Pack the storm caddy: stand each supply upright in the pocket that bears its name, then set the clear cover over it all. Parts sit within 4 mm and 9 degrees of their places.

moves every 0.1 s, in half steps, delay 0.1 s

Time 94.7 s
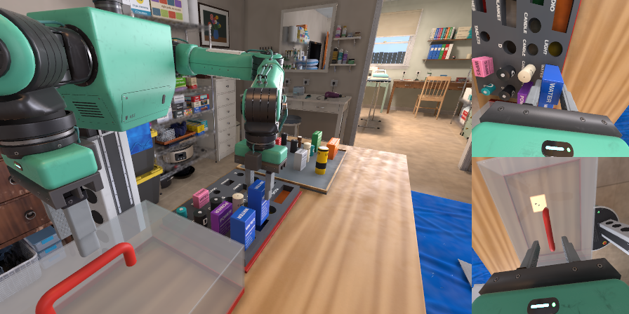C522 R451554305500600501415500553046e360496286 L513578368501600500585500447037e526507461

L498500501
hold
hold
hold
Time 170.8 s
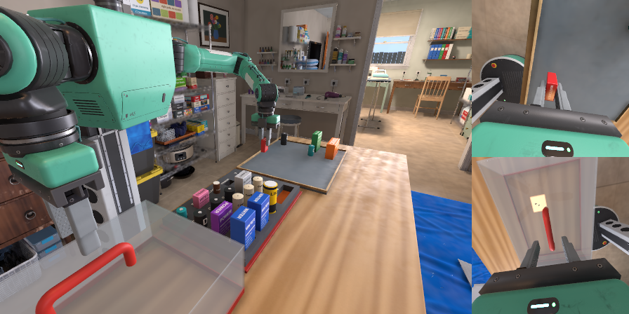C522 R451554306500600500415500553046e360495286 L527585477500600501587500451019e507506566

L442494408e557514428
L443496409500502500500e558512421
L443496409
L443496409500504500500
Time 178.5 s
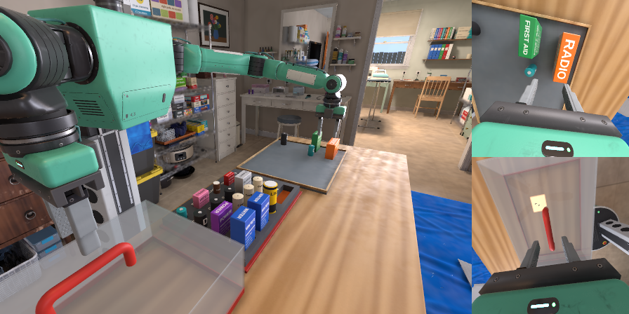C522 R451554306500600500415500553046e360495286 L603578489500600500584500446052e525507539

L538518525e516508462
L518516511
hold
L498502501
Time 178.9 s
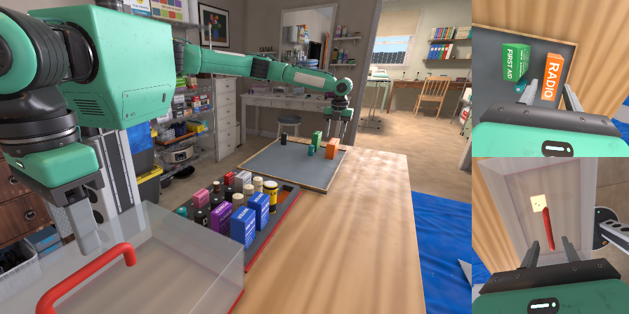C522 R451554306500600500415500553046e360495286 L610581494500600500584500446052e526508534

hold
hold
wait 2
L497498499
hold
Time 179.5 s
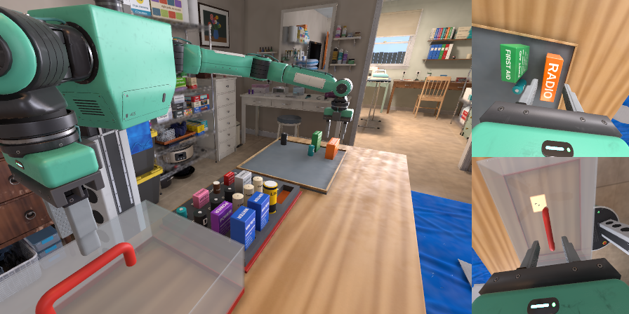C522 R451554306500600500415500553046e360495286 L610582494501600501584500446052e527508534

hold
hold
L496510502
L496522502
L498536501
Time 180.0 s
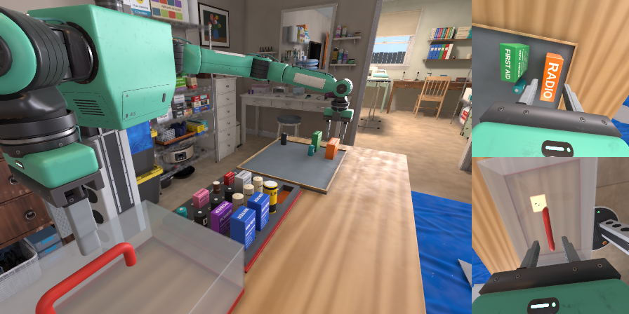C522 R451554306500600500415500553046e360495286 L610583494501600501584500446052e526510534

L500544500
L498540501
L498522501
L496508502
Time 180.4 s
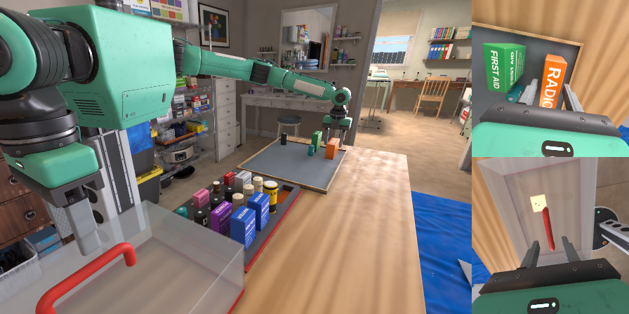C522 R451554306500600500415500553046e360495286 L610592493501600501584500446052e527514531

hold
L499498503
L499498503498500501479
L498498501
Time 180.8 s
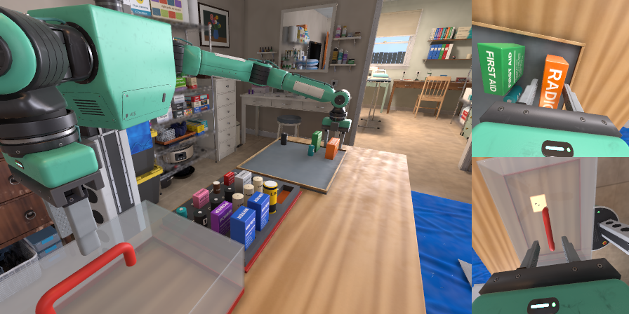C522 R451554306500600500415500553046e360495286 L610593494501600501584500446052e527514531

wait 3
L498498501500500500495
hold
hold
L497484499
L492470493
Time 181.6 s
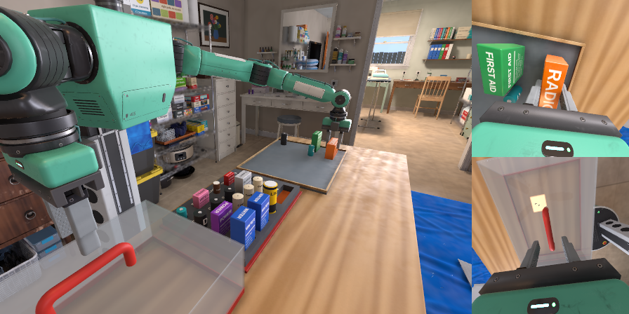C522 R451554306500600500415500553046e360495286 L610593494500600500584500446036e527514532

L473462470
L450462444e498476519
L438466427e498478514
L434476418500500500500e503486501
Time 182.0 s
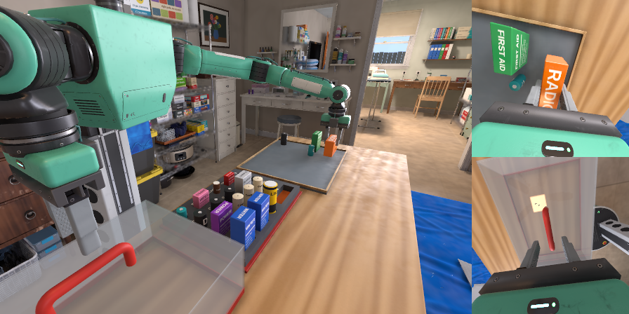C522 R451554306500600500415500553046e360495286 L603585485501600500584499446036e526509536

L430484415e506490493
L430486415
L429488416
L429488416
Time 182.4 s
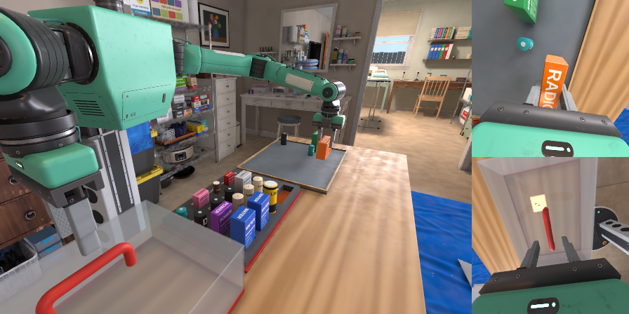C522 R451554306500600500415500553046e360495286 L589583468501600500584500446036e526507536

L429492416
L430492415e515498460
L430494415e515498456
L430494415e515500451
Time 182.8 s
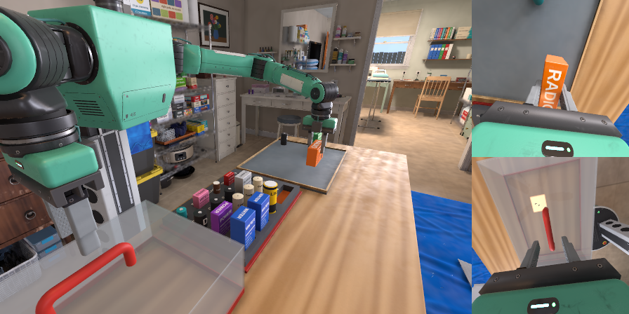C522 R451554306500600500415500553046e360495286 L572581447501600500584500446036e529507528

L431494417
L431494417
L429496416
L429500416
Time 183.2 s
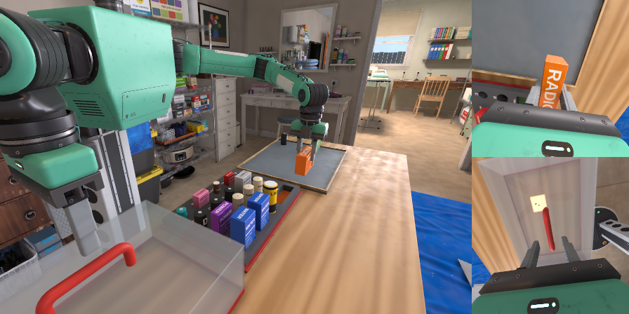C522 R451554306500600500415500553046e360495286 L556581428501600500584500446036e532509516

L430502418e509506428
L433506421e506506427
L442510432e502512433
L454514446e499516445
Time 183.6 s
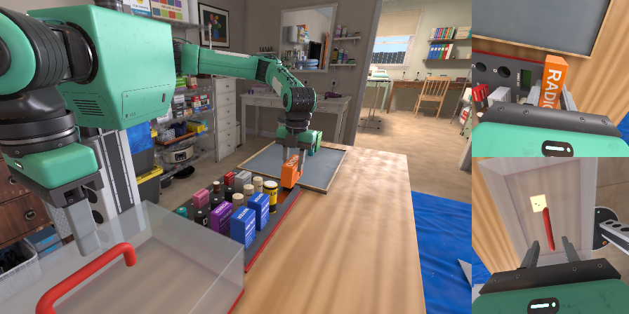C522 R451554305500600501415500553046e360495286 L541582410500600500584500446036e533511501

L470516468
L484514485
L494506496
hold
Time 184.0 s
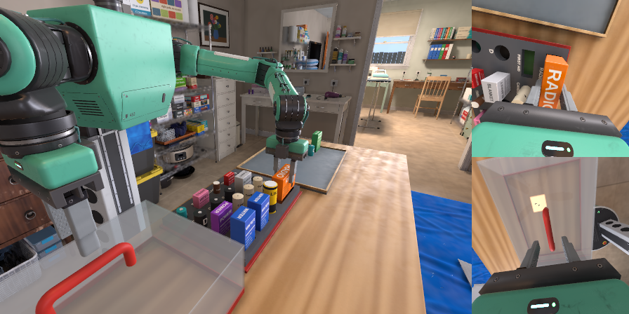C522 R451554306500600501415500553046e360495286 L536586403500600500584500446036e532513496

hold
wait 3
L500498504
hold
hold
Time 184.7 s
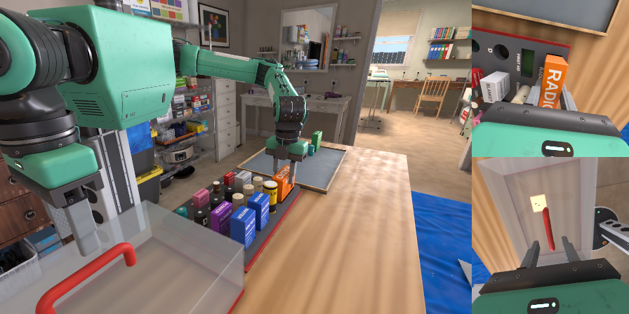C522 R451554305500600501415500553046e360495286 L536586403500600500584500446036e532513496

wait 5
L497500503500498500500
L497502503
L497506503
L499508503
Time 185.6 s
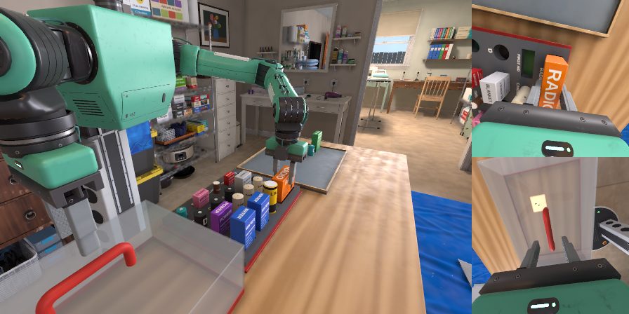C522 R451554305500600501415500553046e360495286 L536587404500600500585500447036e532514496

L499508503
L499508503
L498508501
L498508501
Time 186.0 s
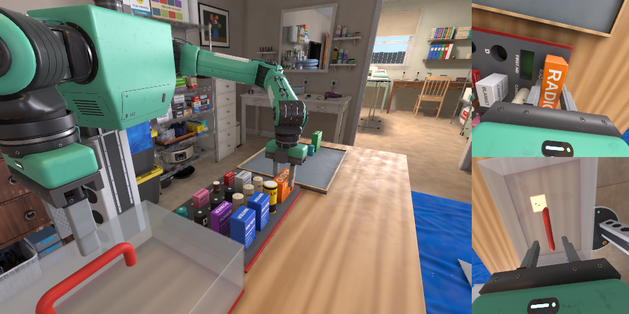C522 R451554305500600501415500553046e360495286 L536589404500600500585500447036e532516496

L499508503
L499508503
L499508503
L499506503
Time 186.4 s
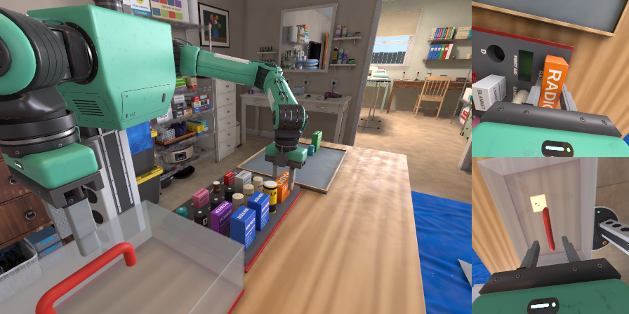C522 R451554305500600501415500553046e360495286 L536592404500600500585500447036e532517496

L499502503
hold
hold
L496498502499500498510
L498498501499500498508
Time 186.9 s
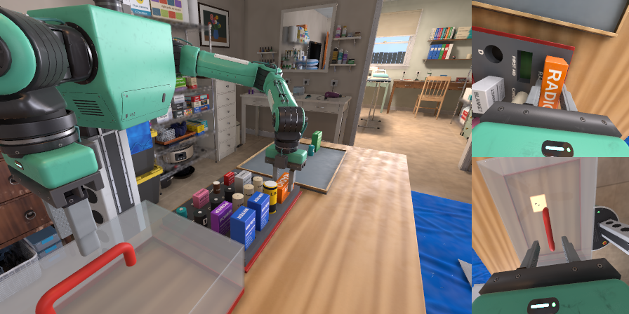C522 R451554306500600501415500553046e360495286 L536593404500600500585500447036e532517496

L499500503500500500500
hold
hold
hold
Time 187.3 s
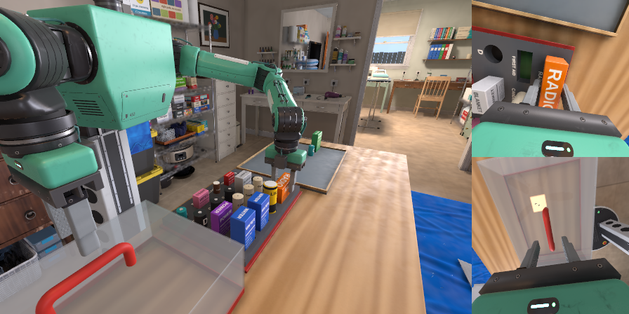C522 R451554305500600501415500553046e360495286 L536593404501600500585499447044e532517496

L499486503
L500474504
L508460518
L519452537e506468532
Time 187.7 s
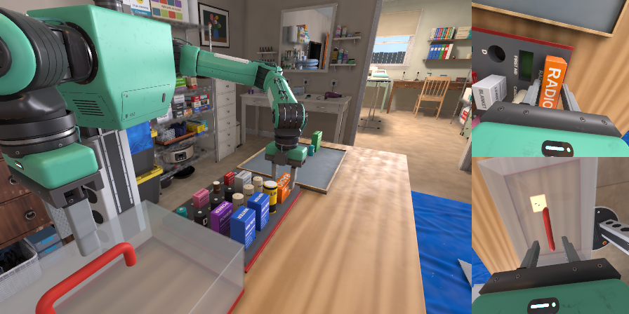C522 R451554305500600501415500553046e360495286 L536588405501600500585499447044e532515498

L534456564e504466557
L543466584500502500500
L549472594
L550476596
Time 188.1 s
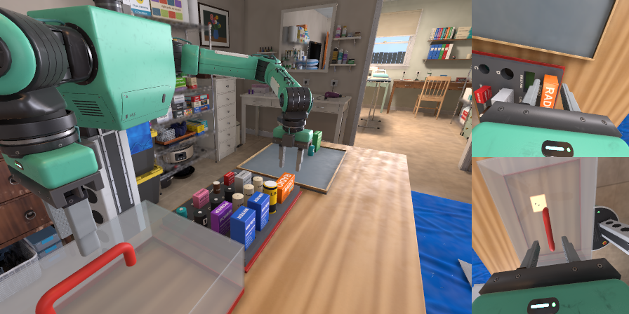C522 R451554306500600501415500553046e360495286 L546580422501600500584499446044e532509514

L550480596e486484575
L551482598e483480574
L551486598500502500500
L552488599
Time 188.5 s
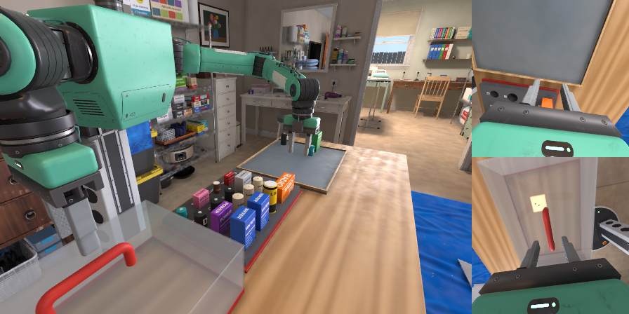C522 R451554305500600501415500553046e360495286 L558577443501600500584499446044e528505531

L552488599
L551488598
L551490598e478490548
L550490596e481486540
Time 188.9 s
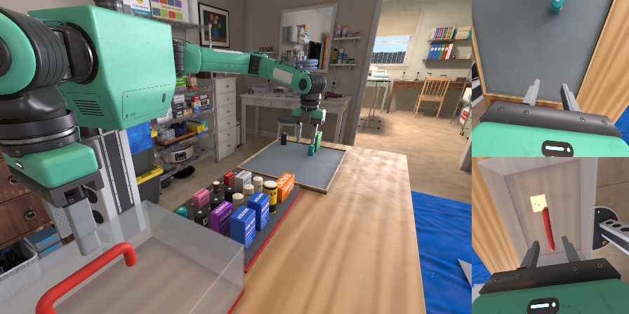C522 R451554306500600501415500553046e360495286 L570574464500600500584499445044e522504545

L551492598500502500500
L551494598
L551494598
L551494598502500499500
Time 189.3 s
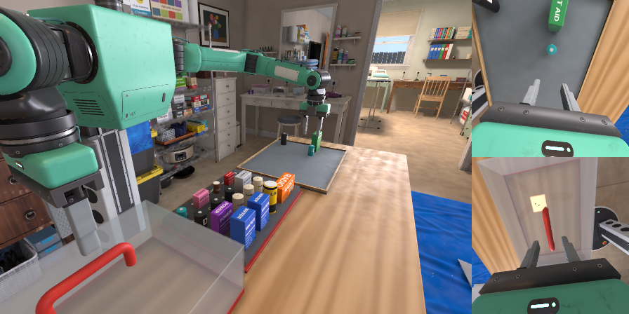C522 R451554306500600500415500553046e360495286 L582573485500600500583500445044e517503553

L551498598e491492515
L551502593
L543504579
L533512566500502500500
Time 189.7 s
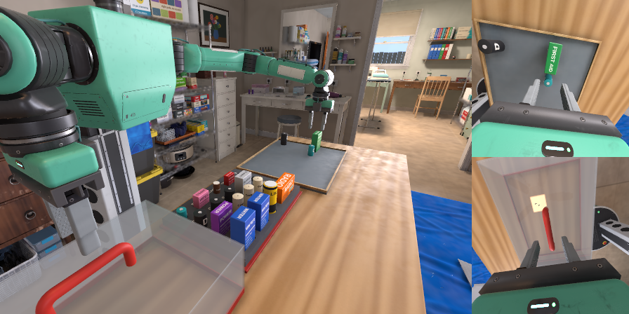C522 R451554306500600500415500553046e360496286 L593574505500600500583500444044e515502556

L520516544
L510514522
L503506507
hold
